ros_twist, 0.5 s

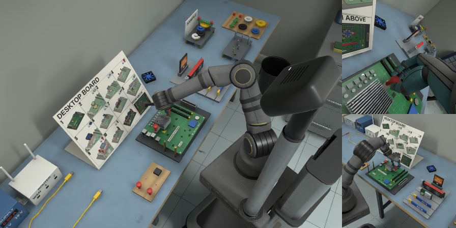R 476 87 76, 0 0 -100, 50 -87 0, 12, tips 9 26 104, 21 49 105, 5 53 105. Base. Camera -167 651 1157, 45 -41 -79, -67 -74 0

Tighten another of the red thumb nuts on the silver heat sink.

twist: {linear: {x: 0.000, y: 0.000, z: -0.001}, angular: {x: 0.00, y: 0.00, z: 1.46}}
gripper: {position: 0.022}
thumb: {thumb_x: -0.004, thumb_y: -0.027, thumb_z: 0.006}
index: {index_x: 0.002, index_y: 0.024, index_z: 0.004}
middle: {middle_x: 0.000, middle_y: 0.022, middle_z: 0.005}
cmd_vel: {linear: {x: 0.000, y: 0.000}, angular: {z: 0.000}}
